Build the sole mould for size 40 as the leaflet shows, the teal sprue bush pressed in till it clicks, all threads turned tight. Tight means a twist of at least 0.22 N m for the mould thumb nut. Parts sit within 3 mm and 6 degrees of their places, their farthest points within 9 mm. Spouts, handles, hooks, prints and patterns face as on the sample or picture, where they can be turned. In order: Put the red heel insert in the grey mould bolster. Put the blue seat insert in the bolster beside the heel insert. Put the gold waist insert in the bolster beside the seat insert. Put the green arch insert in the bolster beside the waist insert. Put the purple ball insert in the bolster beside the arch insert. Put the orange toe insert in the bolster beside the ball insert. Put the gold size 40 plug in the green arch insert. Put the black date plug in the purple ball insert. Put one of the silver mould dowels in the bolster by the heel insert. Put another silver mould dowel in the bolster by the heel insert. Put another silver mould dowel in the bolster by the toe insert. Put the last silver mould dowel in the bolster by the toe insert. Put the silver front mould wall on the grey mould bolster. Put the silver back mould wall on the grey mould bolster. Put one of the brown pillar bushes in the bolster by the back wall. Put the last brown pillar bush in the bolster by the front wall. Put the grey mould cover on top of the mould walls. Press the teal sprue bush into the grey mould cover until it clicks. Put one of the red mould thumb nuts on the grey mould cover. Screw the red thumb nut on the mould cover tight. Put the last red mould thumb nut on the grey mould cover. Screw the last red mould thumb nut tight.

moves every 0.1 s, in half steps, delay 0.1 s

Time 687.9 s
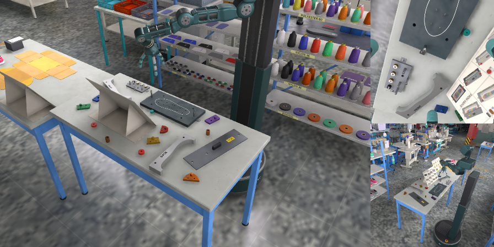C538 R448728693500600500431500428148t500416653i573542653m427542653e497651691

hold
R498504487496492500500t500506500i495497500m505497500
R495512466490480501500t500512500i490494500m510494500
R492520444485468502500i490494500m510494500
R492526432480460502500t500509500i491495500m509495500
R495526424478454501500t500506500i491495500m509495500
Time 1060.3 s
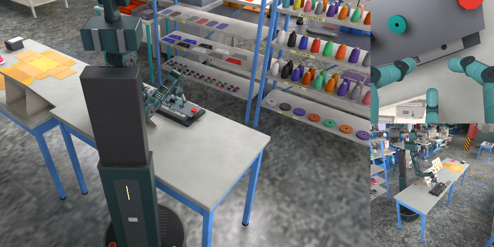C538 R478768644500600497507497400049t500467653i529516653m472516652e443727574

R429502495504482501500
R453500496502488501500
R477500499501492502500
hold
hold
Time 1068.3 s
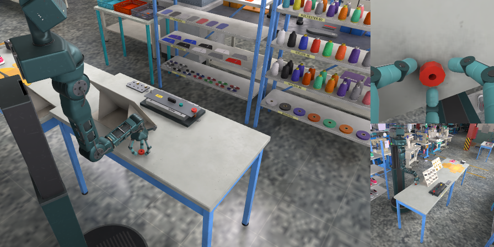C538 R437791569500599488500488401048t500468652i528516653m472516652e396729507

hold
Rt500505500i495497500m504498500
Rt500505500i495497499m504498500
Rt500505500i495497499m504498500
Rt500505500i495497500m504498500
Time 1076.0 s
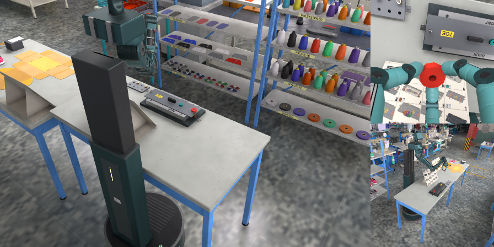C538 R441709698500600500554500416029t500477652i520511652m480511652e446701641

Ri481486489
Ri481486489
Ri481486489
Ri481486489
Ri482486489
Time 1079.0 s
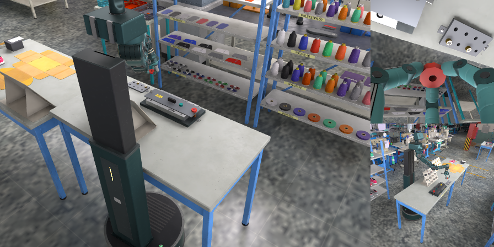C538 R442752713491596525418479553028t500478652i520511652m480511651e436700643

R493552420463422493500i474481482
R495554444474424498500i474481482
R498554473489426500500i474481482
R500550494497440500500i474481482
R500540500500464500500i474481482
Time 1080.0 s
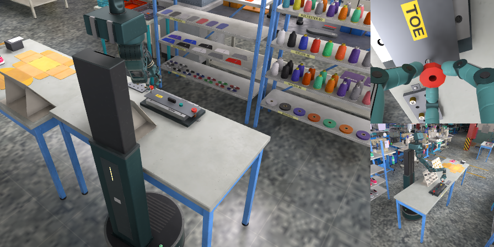C538 R441769700487599498402487486029t500478652i520511652m480512652e435709633

R499504501i482485489
R500508503i482485489
R500512503501500499500i482485489
R500514503i482485489
R499518501i482485489
R501518501i482485489
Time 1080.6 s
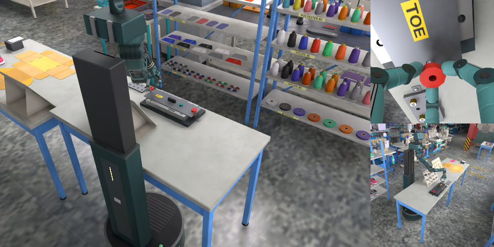C538 R441772701488599498402488487029t500478652i520511652m480512652e435708634

R500516500i482485489
R500516500i482485489
R500512500i482485489
Ri482485489
Rt501519491i479483486m521488488
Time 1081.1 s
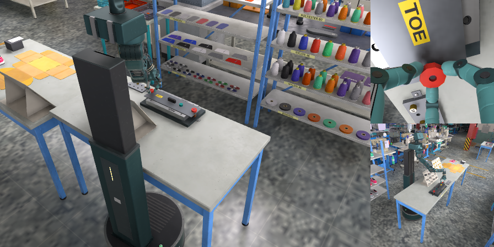C538 R441776701488599499402488487029t500478652i520511652m480512652e435708634

Rt501521490i476482484m524486486
Rt501523488i474480481m527485483
R500502500500508500500i474480482
R500502500501518499500i474480482
R499502499503536500500i474480482
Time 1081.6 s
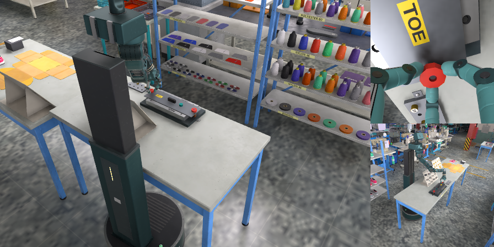C538 R441776701489599500401489492028t500478652i520511652m480511652e435708634

R499502499501556501500t501522489i474480482m526485484
R499502499500580500500t501522489i474480482
R499502499500598500500t501522489i474481482
R497502500500608503500t501522489i474480482
R497502500500610503500t501522489i474481482
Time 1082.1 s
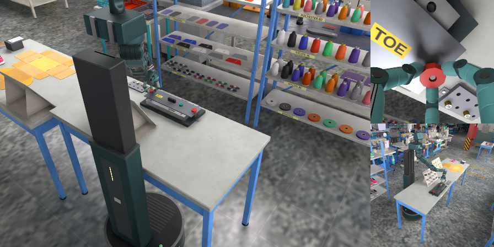C538 R441776701492599509422488561028t500478652i520511652m480511652e435699643

R497502500503612503500t501522489i474481483
R497502500506612503500t501522489i474481482
R497502500506610503500t501522489i474481482
R496502502503610503500t501522489i474481482
R497502503500612503500t501522489i474481482
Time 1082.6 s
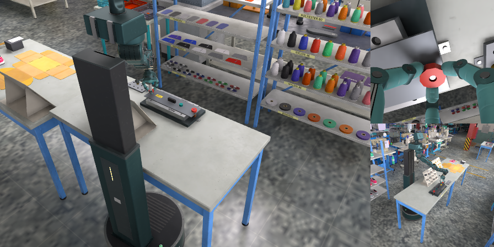C538 R441776701504599515510485598028t500478651i520511652m480512652e440694647

R499502504497612503500t501522489i474481482
R499502504497612503500t501522489i474481482m527485483
R499502504497612503500t501522489i474481482
R499502504500612503500t501522489i474481482
R500502503501610501500t501522489i474481482
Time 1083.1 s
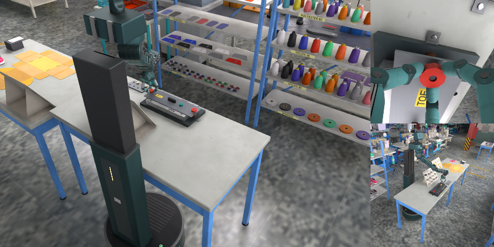C538 R440776701511599503589488543028t500478651i519511652m480512652e444699643

R502502504503610500500t501522489i474481482
R502502504501612499500t501522489i474481482
R503502503501612499500t501522489i474481482
R503502503501612499500t501522489i474481482
R501502501501612499500t501522489i474481482
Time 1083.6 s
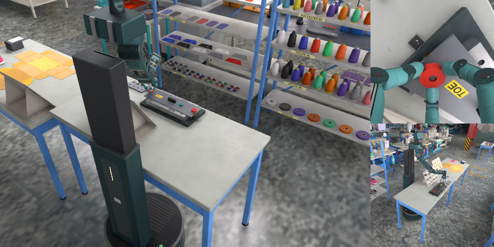C538 R440776701509599492584488447028t500478651i519511652m480512652e444711631

R501502501501610499500t501522489i474481482
R501502501501600499500t501522489i474481482
R501502501500586500500t501522489i474481482
R501502501500558500500t501519491i478482486m523487487
R500502500500526500500t501521489i475481483m526486484
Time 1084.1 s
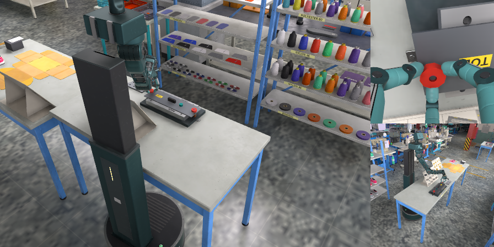C538 R441776701501599489520489403028t500478651i520511652m480512652e441715625

Rt501522489i474481482m527485483
Rt501522489i474481482
Rt501519491i477483486m523487487
Rt500509496i489491494m512493494
R500502500497498497500t500499500i499500500m501500500
R500502500498490496500i501500500m499500500
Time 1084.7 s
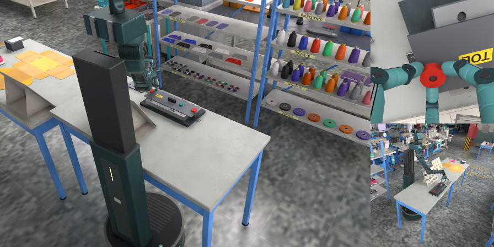C538 R441776701501599488517488402030t500477652i520512652m479512652e441715625

R500502500499476499500t500499500i501501500m499501500
R499500499500454500500t500498500i501501500m499501500
R499496499500432500500t500497500i502501500m498501500
R499494499500410500500t500495500i504502500m496502500
R500494500499394501500t500495500i504502500
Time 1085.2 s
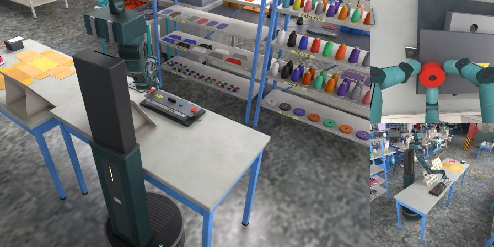C538 R441775701508599490561487422038t500473652i523514652m477514652e442714627

R500498500499386501500t500497500
R500498500500382500500
R500500500500380500500
R500498500500380500500
R500498500499382501500
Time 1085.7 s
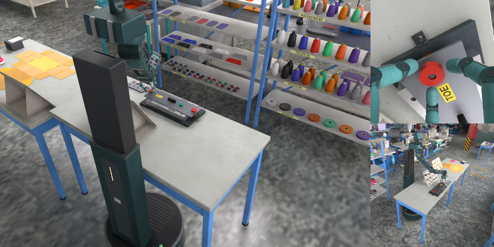C538 R441775701513599502598487516044t500470652i526515652m474515652e445705638

R500498500499382501500
R501498499500380500500
R501500499501380499500
R499500499501382499500
R500498500500382500500
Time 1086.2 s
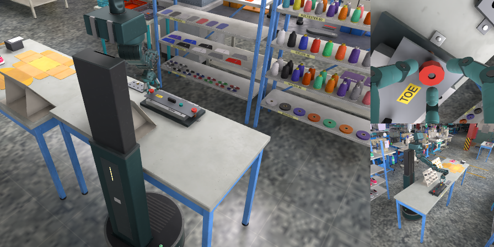C538 R441775701505599513532486594044t500470652i526515652m474515652e442693648

R501498499500382500500
R500498500497382500500
R500500500496380499500
R500498503499380499500
R500500500501382499500
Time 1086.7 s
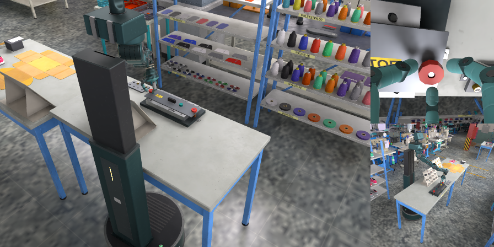C538 R441775701491599509432488572044t500470652i526515652m474515652e436696646

R500500500500382500500
R501500499500382500500
R500500500500380500500
R500500500501382499500
R499500501501382499500
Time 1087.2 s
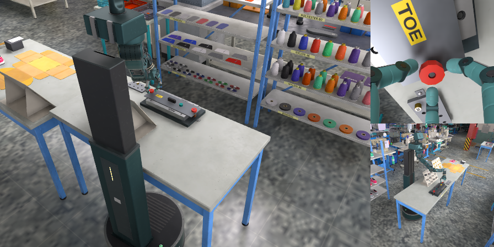C538 R441774701488599497404487474044t500470652i526515652m474515652e435709633

R499500499500382500500
R500500500500382500500
R501502501500392500500
R501504501501412499500
R500504500501442499500
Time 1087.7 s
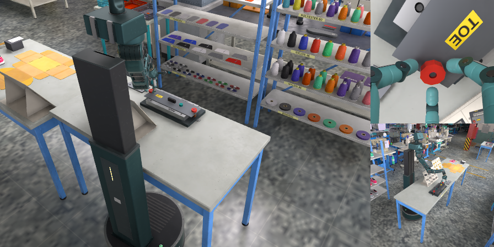C538 R441775701496599488468488406044t500470652i526515652m474515652e438715626

R501502499501474501500
R501500499
hold
Rt500499500
Rt500504500i496498500m504498500
R500502500
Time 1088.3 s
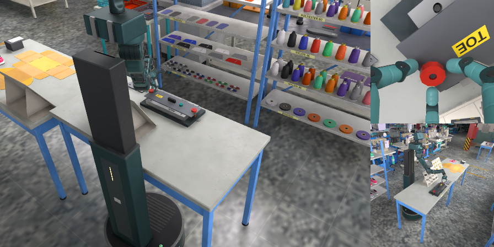C538 R441775701497599488479488403043t500470652i526515652m474515652e439715625

R500504500499502499500i496498500
Rt500504500i496497500m504498500
R500500500500502500500i496498500m504498500
Rt500504500i498499500m504498500
R500500500500506500500t500499500m501500499
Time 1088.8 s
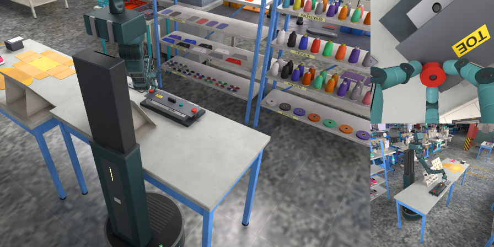C538 R441775701497599488478488403033t500475652i522513653m479512653e439715625

R500500500500514500500t500508497i487492494m512493494
R500500500500532500500t500515493i478488488m520488489
R501500499500556500500t500516493m521488489
R501498499500580500500
R501498499500598500500
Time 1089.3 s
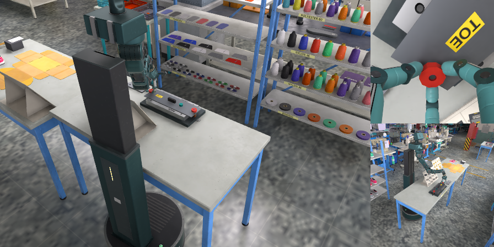C538 R441776701493599490443488419029t500477651i520512652m480511652e437714626

R501498499500608500500
R501498499500612500500
R499498499500612500500t500517492i477487487m522487487
R499498499500612500500t500519491i475485485m525486485
R499498499500612500500t500521489i472484482m527484482
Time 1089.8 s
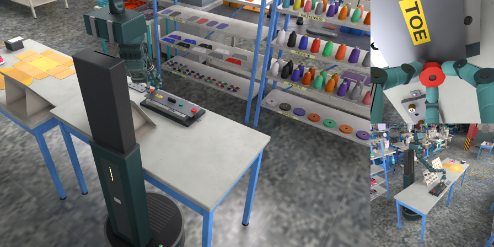C538 R441776701488599501401488505029t500477651i520511652m480511652e435707636

R499498499500612500500m527484483
R499498499499612501500i473484483
R497498500499610501500
R497498500501610501500
R497498500504612501500
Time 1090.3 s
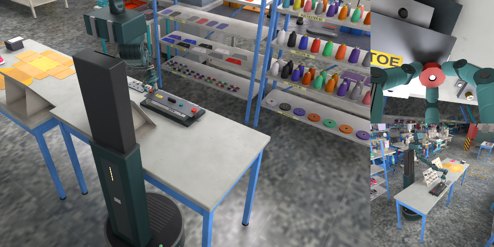C538 R441776701494599511452488587029t500477651i520511652m481511652e437693648

R497498500504612501500
R499498501501610501500
R499498501499612501500
R497498503497612503500
R497498503499612501500
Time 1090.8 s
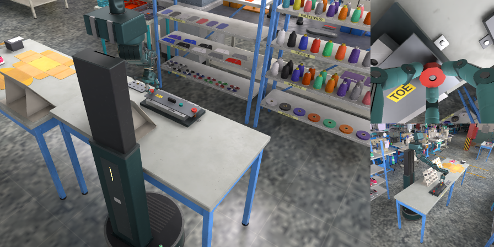C538 R441776701507599511548487587029t500478651i520511652m480511652e442692648

R500498503501612501500
R500498503501612501500
R500498503501610501500
R500498503500610500500
R500498503501612499500t500518492i476486486m524486486
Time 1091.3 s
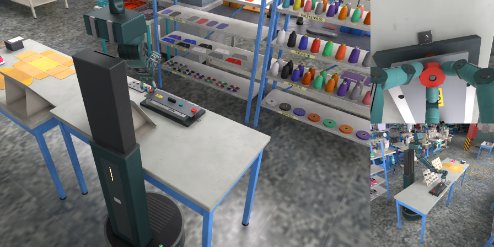C538 R440776701512599500599488505029t500477651i520511652m480511652e445705637

R500498503501612499500t500520491i474485484m526484484
R501498501503610500500t500521490i473484483m527483482
R501498501501610501500m527483482
R501498501500612500500
R501498501501602499500
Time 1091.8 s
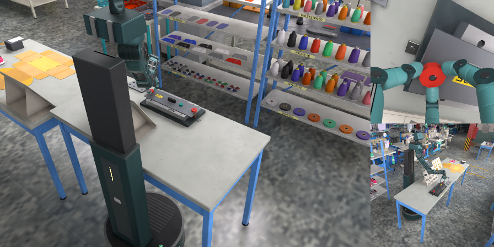C538 R441776701507599489557487418029t500477651i520511652m480511652e442714627

R501498501501586499500
R501498501500556500500t500518492i476486486m524485486
R500498500500526500500t500514494i481489490m519488489
Rt500515493i479488488m521487488
Rt500518492i476486486m523485486
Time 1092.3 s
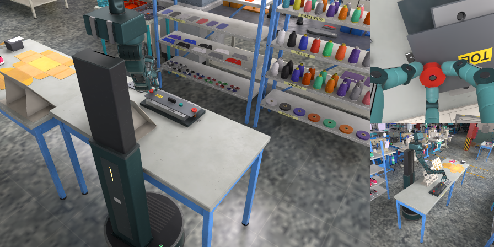C538 R441776701502599488516488402029t500477651i520511652m480511652e440715625

Rt500519491i475485485m525485485
Rt500509496i487493494m513492494
R500498500500496500500t500499500i500500501m500500501
R500498500500488500500i501501500m499501500
R500498500499476499500t500498500i501501500m499501500
R499498499497454500500t500498500i501501499m499501499
R499498499497432500500t500497500i502501499m498501499
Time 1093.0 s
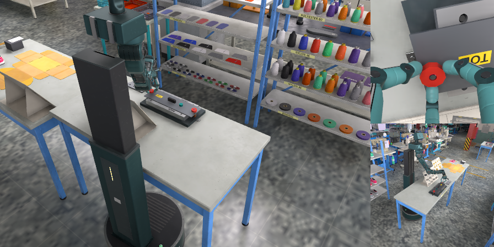C538 R441775701504599489528488405034t500475652i522513653m478513653e441715625

R499498499499410501500t500497500i503502499m498501499
R500498497499394501500t500498500i502501500
R500498497500384500500i502501500m498501500
R499498499500382500500t500499500i502501500
R499500499499382501500t500498501
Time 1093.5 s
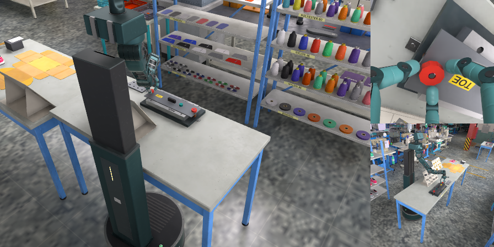C538 R441775701512599496592487463040t500472652i525514652m475514652e444709632

R500500500499380501500m499501501
R500498500500380500500
R500498500500380500500
R501500499500382500500
R501498499500382500500
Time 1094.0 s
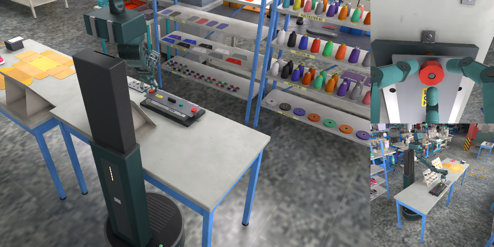C538 R441775701510599508576487564044t500470653i526515652m474515653e444697645

R500498497500382500500
R500498500501380499500
R500500500500380500500
R500500500499382499500
R501500501497382497500
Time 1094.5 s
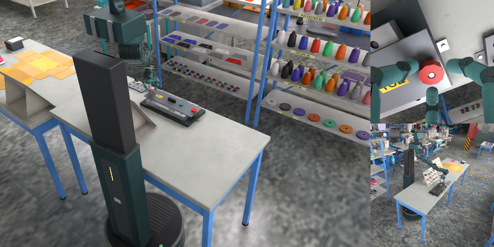C538 R441775701497599513479487597044t500470653i526515652m474515653e438692648

R500500500499380499500
R500500500499380499500
R500500500500382500500
R500500500500382500500
R500500500500382500500
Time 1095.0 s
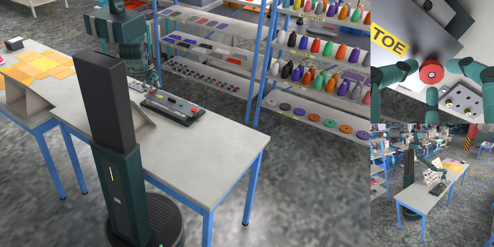C538 R441775701488599503405487527044t500470653i526515652m474515653e435704638

R500500500501382499500
R500500500501382499500
R500502500500382500500
R500500500500382500500
R500500500500392500500
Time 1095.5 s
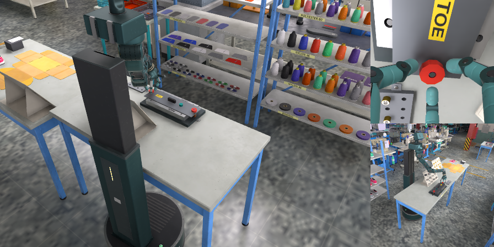C538 R440775701491599491431487429044t500470653i526515652m474515653e437714627

R500504500501412499500
R500506500501442499500
R501502501501474501500
hold
hold
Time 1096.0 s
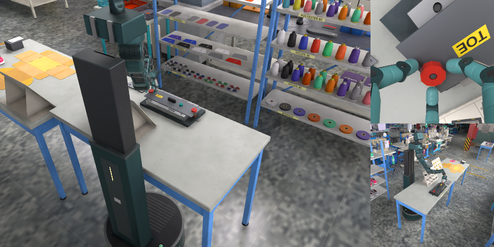C538 R441775701497599488479488403044t500470653i526515652m474515653e439715625

Rt500501500m501499500
R500502497t500505500i497498501m505497500
R500504497t500505500
R500502500499502499500t500505500i496498500m505497500
Rt500505500i495497500m505497500
R500500500500502500500t500501500i495497500m501499500
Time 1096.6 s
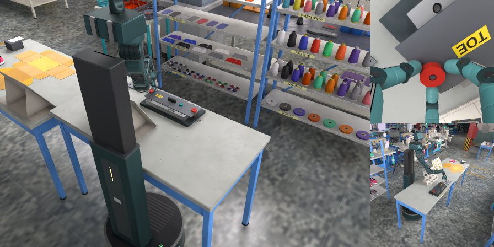C538 R441776701498599488478488403035t500475653i523513653m478513653e439715625

R500500500500502500500t500501499i499499499m502499499
R501500499500508500500t500510496i489493495m513493494
R500500500500520500500t500518492i481489489m522487488
R500500500500542500500t500518492i479488489m523487487
R501500499500566500500
